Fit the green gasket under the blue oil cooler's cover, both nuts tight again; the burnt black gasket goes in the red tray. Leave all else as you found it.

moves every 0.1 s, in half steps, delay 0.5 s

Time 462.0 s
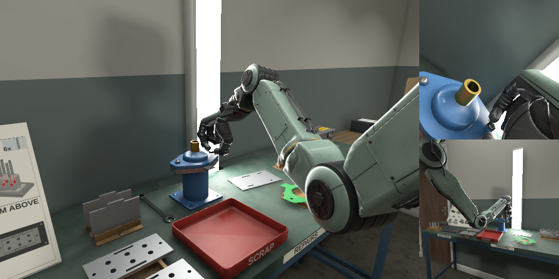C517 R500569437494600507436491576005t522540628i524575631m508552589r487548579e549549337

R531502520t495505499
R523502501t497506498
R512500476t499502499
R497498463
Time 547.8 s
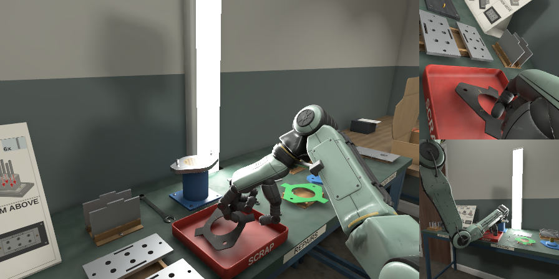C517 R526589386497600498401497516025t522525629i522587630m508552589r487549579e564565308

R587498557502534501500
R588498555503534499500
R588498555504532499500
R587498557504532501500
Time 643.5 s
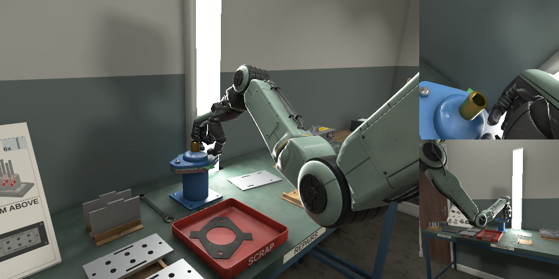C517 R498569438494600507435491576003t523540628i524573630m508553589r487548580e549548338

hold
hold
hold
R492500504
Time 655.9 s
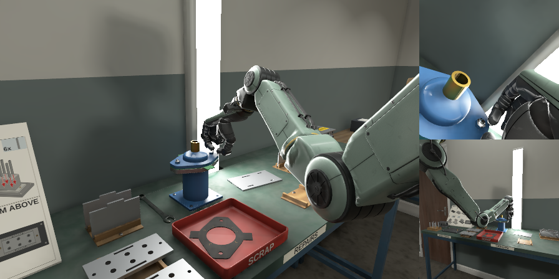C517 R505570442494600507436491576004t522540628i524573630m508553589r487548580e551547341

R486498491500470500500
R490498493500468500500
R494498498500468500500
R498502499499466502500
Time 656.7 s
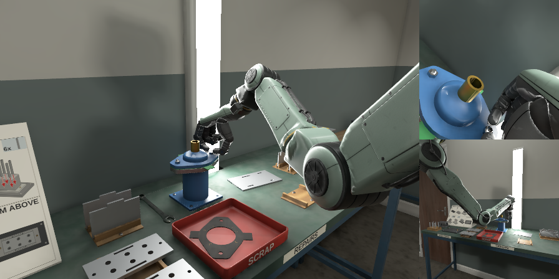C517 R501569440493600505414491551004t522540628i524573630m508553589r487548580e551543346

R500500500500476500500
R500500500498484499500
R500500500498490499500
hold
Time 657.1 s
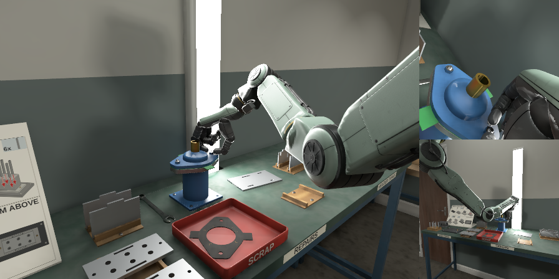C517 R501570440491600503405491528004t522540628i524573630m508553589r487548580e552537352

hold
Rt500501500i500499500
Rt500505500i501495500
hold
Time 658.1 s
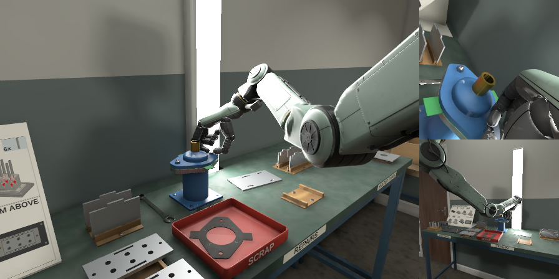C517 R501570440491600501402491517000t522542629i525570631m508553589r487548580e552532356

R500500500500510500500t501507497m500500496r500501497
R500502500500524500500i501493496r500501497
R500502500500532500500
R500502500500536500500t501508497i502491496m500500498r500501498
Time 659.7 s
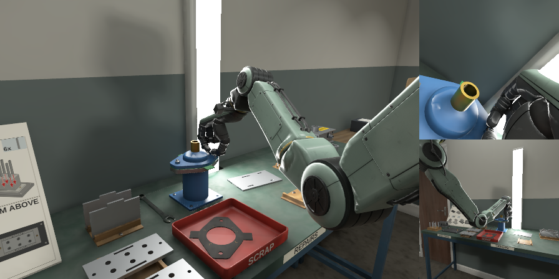C517 R501570440494600507447491584000t521542629i524569631m508553579r487551570e548549338

R500502500500502500500
hold
hold
Rt503511495i501489494m500500499r500500499
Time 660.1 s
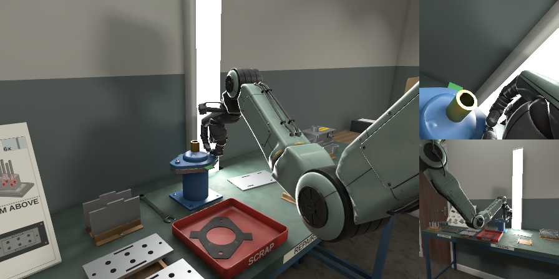C517 R501570440496600508464491593000t521542629i525570631m508554577r487552568e546550335

Rt501504498i500496498
Rt500499500i501500500m500500501r500500501
Ri501501500m500500501r500500501
Rt500499500
Rt500498500i499502500
Rt500497500i499503500
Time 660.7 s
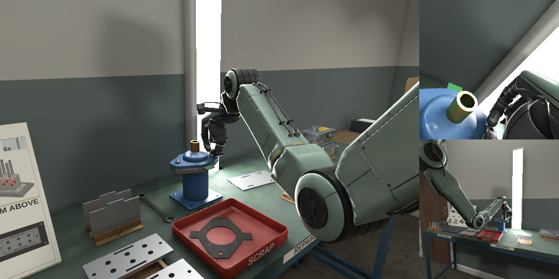C517 R501570440496600508465491593000t520542629i524570632m508554576r487552568e546550335

Rt501496500
hold
hold
hold
Rt500499501
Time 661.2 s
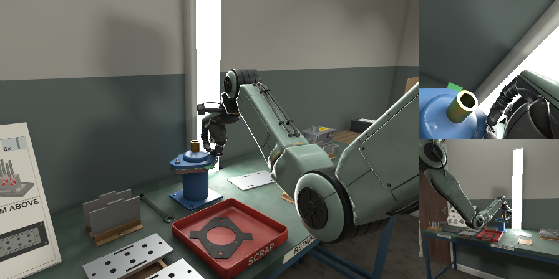C517 R501570440496600508465491593003t520540628i525572632m508554577r487552569e546550335

R500500500500498500500
R500500500500492500500t499499501
R500500500500486500500t499500501
R499500502500478500500
R501498503500470500500
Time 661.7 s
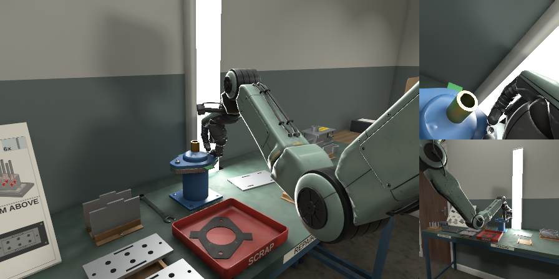C517 R501570440496600508465491593007t521538628i524573632m508554577r487552569e546550335

R508498507500470500500
R513500512500472500500
R515502513500480500500t501502499m500499505r500498505
R512502510500488500500i500500499m500499506
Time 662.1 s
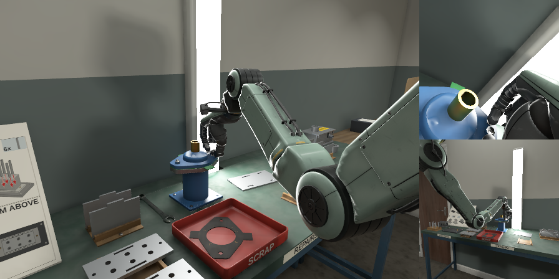C517 R501570440496600508455491589007t520538629i524573632m508554577r487552569e547549336

R507500504499494502500t502502499
Rt501501500r500500502
R500500500m500500504r500499503
Rm500500505r500499504
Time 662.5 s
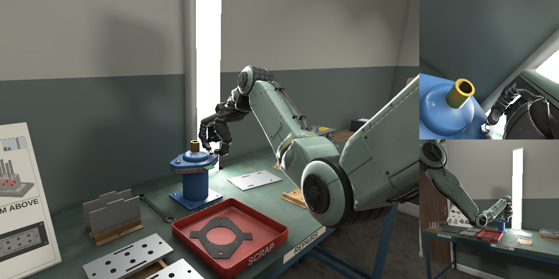C517 R503570442495600507438491578006t520538629i524573632m508554578r487551570e550547340

R500498500m500500505r500499504
R498484499
R497468497501496498500r500500502
R487454489503488499500m500500501
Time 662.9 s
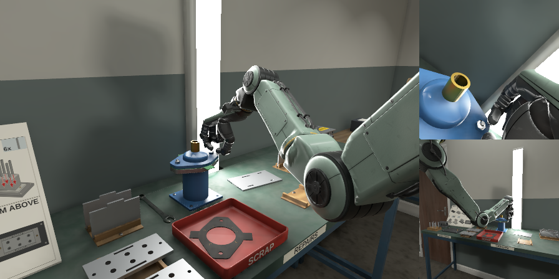C517 R504570443494600506436491576004t522540629i524573631m508553584r487549575e551546341

R473448479503480499500
R465450472503472497500
R461456469503468497500
R460464467503468497500
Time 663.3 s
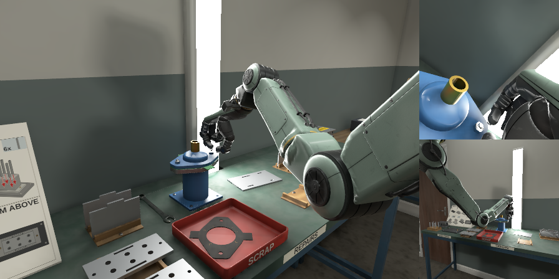C517 R503565442494600507434491575004t522540629i524573631m508553589r487549579e550545342

R458472466503468499500
R458490466503470499500
R458510466503470497500
R456526465505470497500
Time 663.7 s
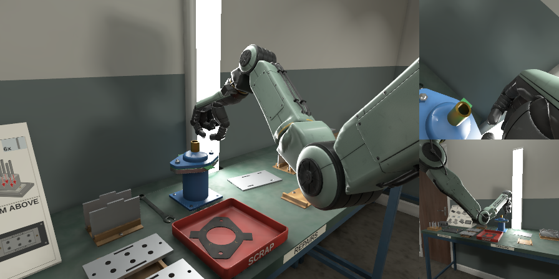C517 R497555437495599509421490561004t522540629i524573631m508553589r487549579e548543345

R456534465504470499500
R463542470503470499500
R468546475503474499500
R481544486500486500500
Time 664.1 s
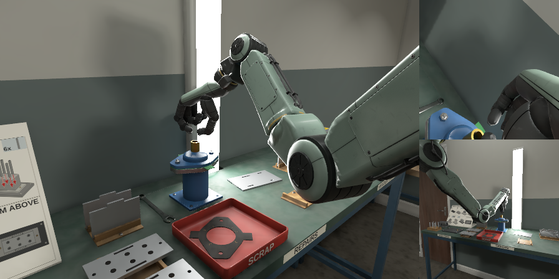C517 R487553429495599510409491540004t522540629i524573631m508553589r487549579e544541345

R492540493500494500500
R499532497
R501524498
R500514500
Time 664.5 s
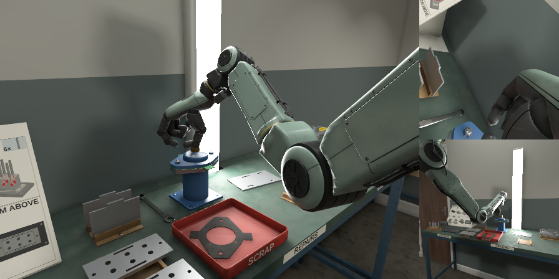C517 R479562423494599512402491519004t522540629i524573631m508553589r487549579e542543342

R500504500
hold
hold
Ri499498500
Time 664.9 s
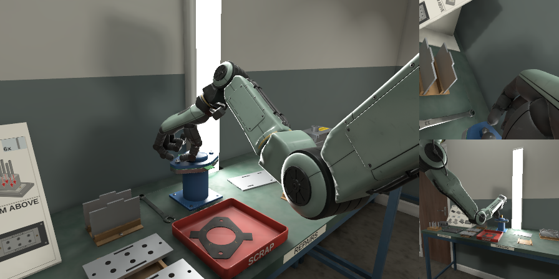C517 R477569422493599512402492516004t522540629i524573631m508553589r487549579e542545340

Ri500495500
hold
Ri501495500
Ri501495500
Rt500502499i500498499
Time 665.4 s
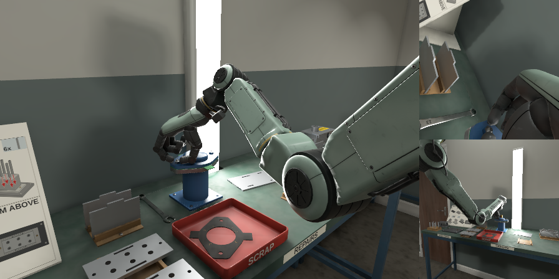C517 R477570421494599512402492516003t522540629i524572631m508553589r487549579e542545340

Rt500504498i500498498m500500498r500500498
Rt501506498i501497498m500500497r500500497
Ri501496498m500500497r500500497
R500502500500510500500m500500497r500500498
R500502500500520500500i500495498r500501498
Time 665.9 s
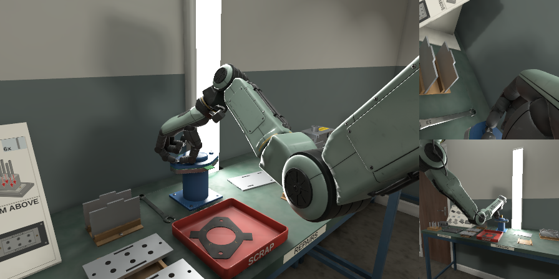C517 R477570422494599512402492516001t522540628i524568631m508553589r487549579e542545340

R500502500500528500500i501494497m500500498r500501498
R500502500500534500500t500506498m500500498
R500502500500534500500
R501502498502534501500t501507497i501492496m500500498r500500498
R499502497502530501500
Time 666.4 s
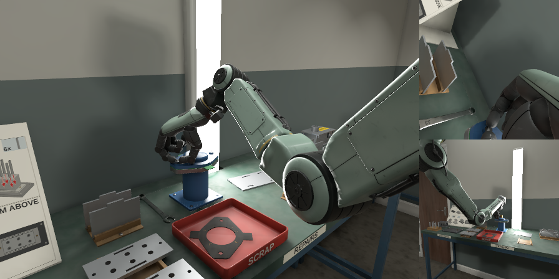C517 R478570422495599513404492527000t522541628i524568631m508553585r487549575e542546338

R498502499500524500500
R498502499500514500500t502509496i502491495m500500498r500500498
hold
Rt502510496i502490495m500500498r500501498
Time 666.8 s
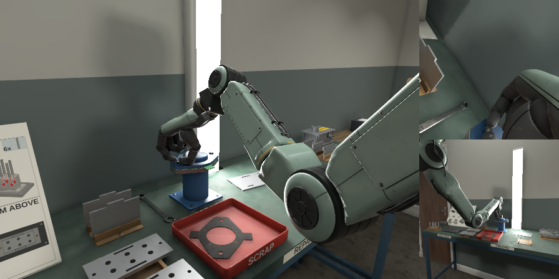C517 R478570422498599514414491550000t522541628i524568631m508553582r487550573e541550333

hold
Rt501508497i501492496m500500499
Rt501503499i501497499m500500501r500499500
Rt500499500i500501500m500500501r500499501
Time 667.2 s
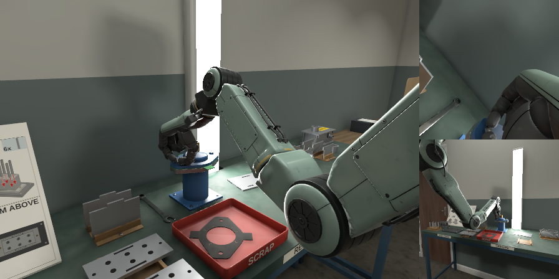C517 R478570422499599514419491558000t522541628i525568631m509553580r487550570e541551330

hold
Rt500499500i500502500
R500502500t501499500
Rt501496500i500504500
Rt501492502i499510500m500500503r500499502
Rt500491501i498511500m500499506r500499505
Rt500491501i498507500m499500506r500499506
Ri499501500m499500505r500500505
Ri500498500r500500503
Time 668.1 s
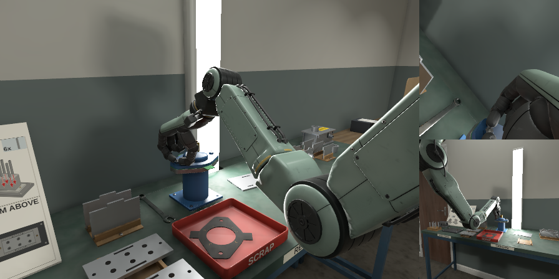C517 R478570421499599514419491557002t522540628i525569631m508553581r487550571e541552330

R500500500t500498500m500500502r500500502
R502486501
R508470500500502500500t501499500m500500501r500500501
R521458500503506499500t500503500
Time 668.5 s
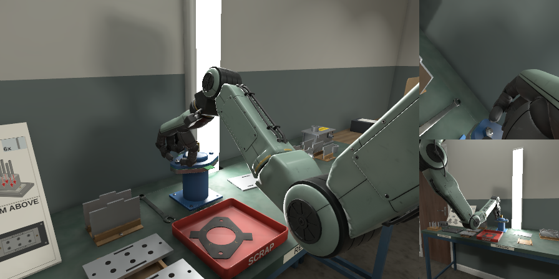C517 R478570421499599514419491557016t522531628i523580631m508552587r487548577e541551330

R531456501503510497500t500505500
R527466500503510497500t500505500
R519478500
R510490501501502498500
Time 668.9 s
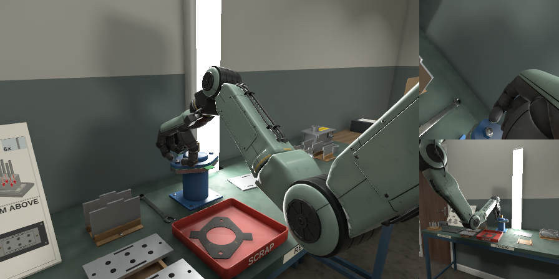C517 R478568421499599514419491558017t522529628i523578631m508552589r487548579e541551331

R502496501
hold
hold
R496504501500494500500t500499501i501498500
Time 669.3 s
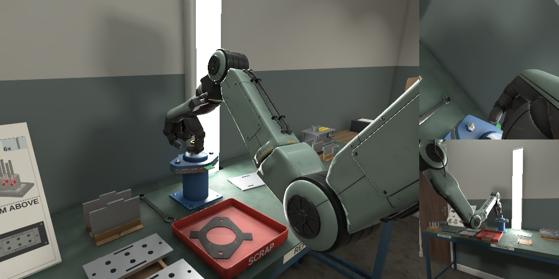C517 R484559422502599517422491562012t522534628i523578631m508552589r487548580e541551332

R489510501499488502500t500503501i501495500
R485514500497482501500t500503500
R482518498497478501500t500504500
R481518500497476503500t500503500
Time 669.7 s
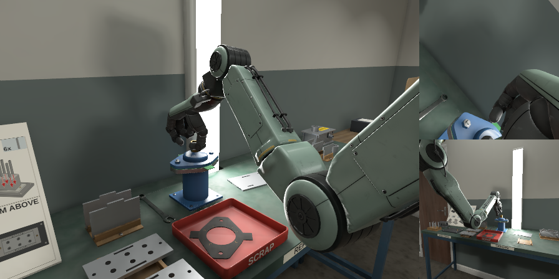C517 R485559422502599517423491563012t522535628i523578631m508552589r487548580e541551332

R483518501497478503500t500498499i500499499
R485520502497482501500t500500498i500496498m500500499r500500499
R489526501497486501500t500501500i500499500m500500501r500500501
R494528498t499500500i500499500m500500501r499500500
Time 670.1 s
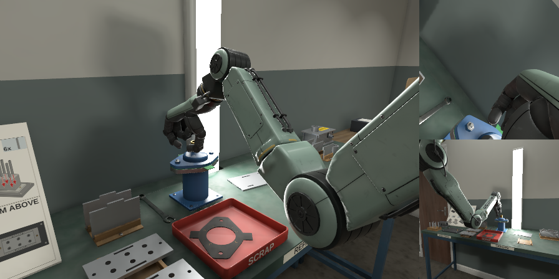C517 R482561422500599516416492554007t523537629i524574631m508552589r487548580e541550333

R499524497t500502499i500498499m500500498r500500498
R501514498t500501500i500501500m500501500r500500499
Rm500500501r500500501
hold
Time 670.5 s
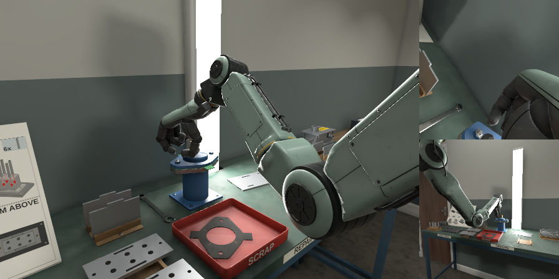C517 R478565422497599513409492541005t523538628i524572630m508552589r487548579e541548336

Rr500500501
Rt500501501i500499501
Rt500504501i500496501
Rt500505500i500495500
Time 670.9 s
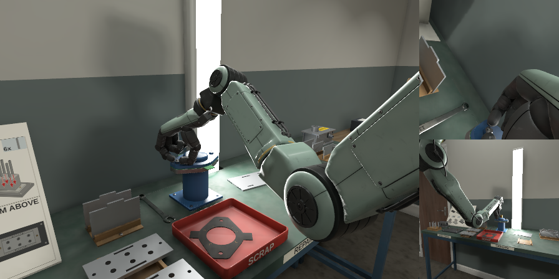C517 R478570421496599513408491539004t522539628i524572630m508553588r487548578e542549335

Rt500499500i501494500
Ri500497500
Rt501503498i501496498m500500498r500500499
Rt500505498i500498498m500500497r500500497
Rt500506498i500497498m500500497
R500500500m500500497r500500497
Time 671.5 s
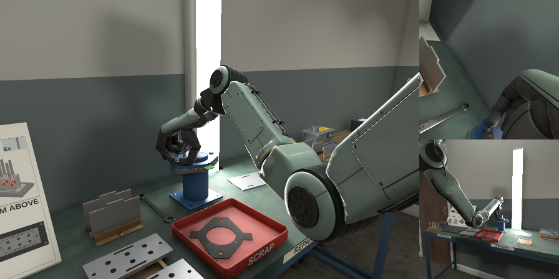C517 R478570421496599513409491539000t522541629i524569631m508552590r486548580e542549335

R499500502500510500500i501496498
R499500502500522500500t501506498m500500498r500501498
R500500500502530501500
R498500499502536501500t501507497i501495497m500500498r500501498
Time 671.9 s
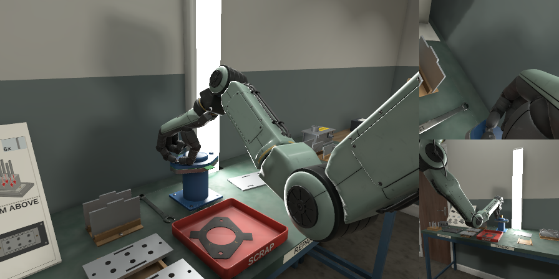C517 R478570421496599513408491539000t522541628i524568631m508552588r486548578e542549335

R498502499500540500500
R498502499500542500500t502508497i501493497m500500497r500500498
R498502499501542498500
R498502499501542498500t502509496i501492496m500501498r500500498
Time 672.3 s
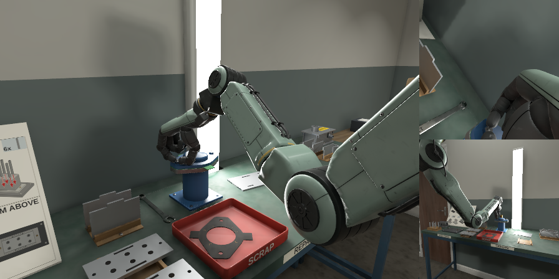C517 R478569422498599514415491552000t522542629i525568631m508552585r486549575e541551332

R498502499500540500500
R498502499500538500500t503511495i502491495m500501498r500501498
R498502499500532500500
R496502499500526500500
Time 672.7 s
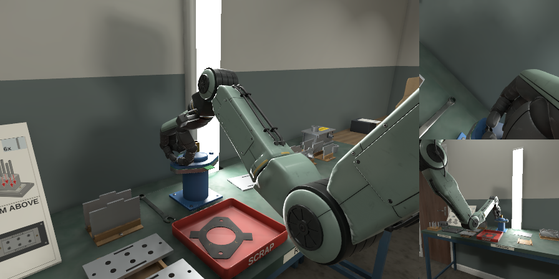C517 R478569421502599514435491576000t521541629i525568631m508552582r486550573e539553327

R496502499501516498500t505513494i502489494m500500499r500500499
hold
hold
Rt505514493i501488493m500500498r500501499
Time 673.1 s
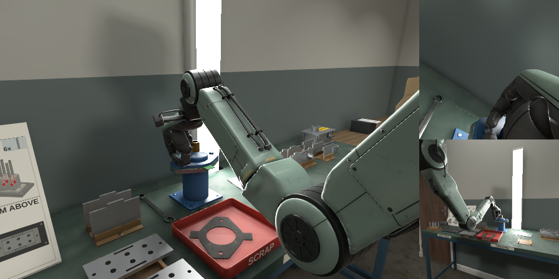C517 R478569421505599513456491590000t520541629i525568631m508553580r486550571e536553325

R500500500500500500500t505515492i501487492r500501498
hold
R500500500
Rt507516492m500501499
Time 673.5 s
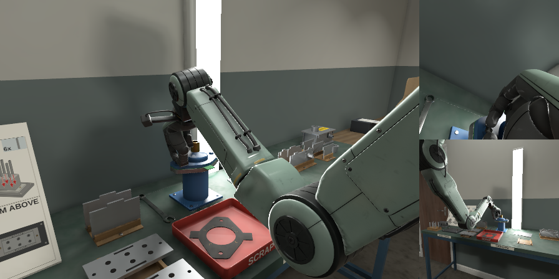C517 R479569421507599513465491593000t520541629i526568631m508554579r486550570e534553324

Rt505513494i502489494
Rt502506498i501495498m500500499
Rt499500500i500501500m500499501
Rt500499500
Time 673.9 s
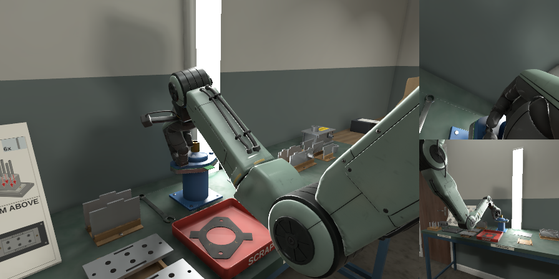C517 R479569421507599513464491593000t519541629i524568631m508554577r486551568e534553324

hold
Rt501498500i500502500
Rt500497500i499503500
Rt501493501i499507500m500500502r500499502
Rt502491501i499509500m500499507r500500505
Rt502495500i499507499m500499508r500498506
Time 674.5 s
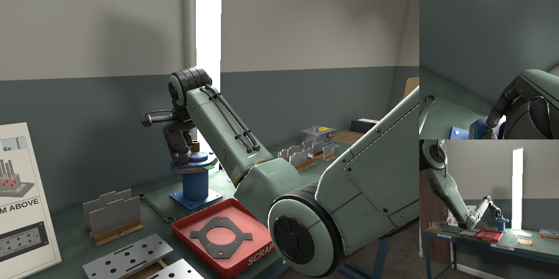C517 R478569421507599513465491593002t519540629i524569631m508553577r486551568e534553324

Rt502497499m500500507r500498511
Rm500500505r500498511
Rt501500499m500500504r501499509
Rt500501500r501501506
Rr500500503
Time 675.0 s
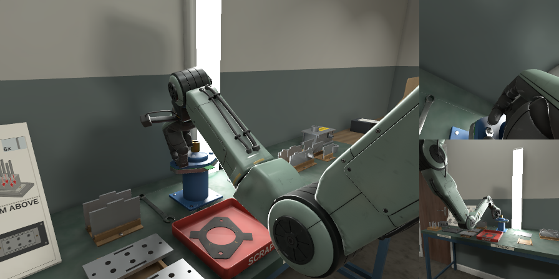C517 R478569421507599513465491593014t521532630i523578631m508552583r486550572e534553324

R500490500497500501500r500501501
R501478498r500501500
R505470497500494500500r500501499
R511472493501486498500r500501499
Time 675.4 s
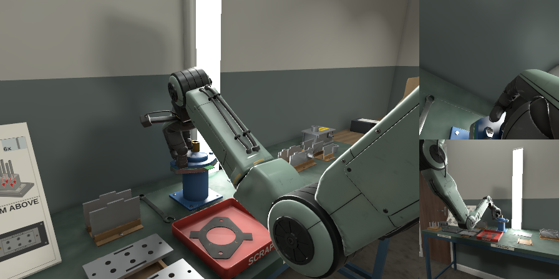C517 R478569421507599513465491593015t522532628i523580630m508552589r487548583e534553324

R513470492501482498500r500499496
R514470490501478498500r500499496
R516474490501478498500r500499496
R516476490501482498500
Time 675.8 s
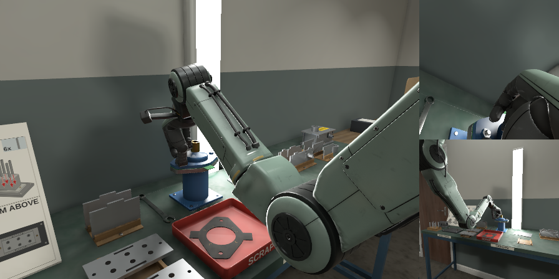C517 R478566421507599512464491593014t522533629i523580630m508552589r487549585e534552326

R511480493501486498500
R508486496500490500500
R503494497500494500500
hold
